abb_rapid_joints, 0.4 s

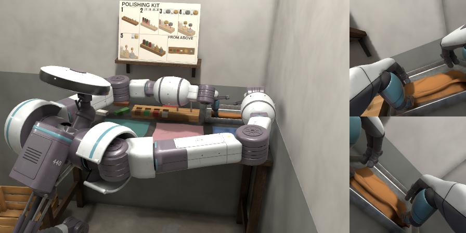R joints -40 124 85 78 87 -35 -5, 1022 -392 858, 39 -3 -92, 83 45 34, 38, tips 22 29 153, 30 87 155, 5 87 155. L joints 136 0 -89 76 35 -93 106, 940 -225 856, 40 -6 -91, -82 -47 -33, 38, tips 22 -29 153, 30 -87 154, 6 -87 154. Torso joints 167. Base. Camera -586 -866 1582, 78 46 -43, 52 -85 3
T_ROB_R: MoveAbsJ [-40.0,124.2,85.0,77.8,86.6,-34.8,-4.7], vmax, fine, tool0;
T_ROB_R: g_MoveTo 38.0;
T_ROB_R: Set_thumb [21.6,28.6,153.3];
T_ROB_R: Set_index [29.5,86.7,155.1];
T_ROB_R: Set_middle [5.5,87.1,154.9];
T_ROB_L: MoveAbsJ [135.6,-0.5,-88.9,75.6,35.0,-92.9,105.7], vmax, fine, tool0;
T_ROB_L: g_MoveTo 37.9;
T_ROB_L: Set_thumb [21.8,-28.8,152.9];
T_ROB_L: Set_index [29.7,-87.0,154.4];
T_ROB_L: Set_middle [5.7,-87.0,154.1];
Set_torso [167.5];
Set_base [0.0,0.0,0.0];

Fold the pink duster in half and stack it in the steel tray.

T_ROB_R: MoveAbsJ [-40.3,124.3,86.6,77.7,86.1,-37.0,-5.0], vmax, fine, tool0;
T_ROB_R: g_MoveTo 37.7;
T_ROB_R: Set_thumb [21.4,28.5,153.3];
T_ROB_R: Set_index [29.9,86.3,155.1];
T_ROB_R: Set_middle [5.5,87.2,154.9];
T_ROB_L: MoveAbsJ [135.8,-0.1,-88.1,75.9,35.6,-92.9,105.3], vmax, fine, tool0;
T_ROB_L: g_MoveTo 36.9;
T_ROB_L: Set_thumb [21.8,-29.5,152.9];
T_ROB_L: Set_index [29.7,-86.5,154.3];
T_ROB_L: Set_middle [5.7,-86.8,154.1];
Set_torso [168.4];
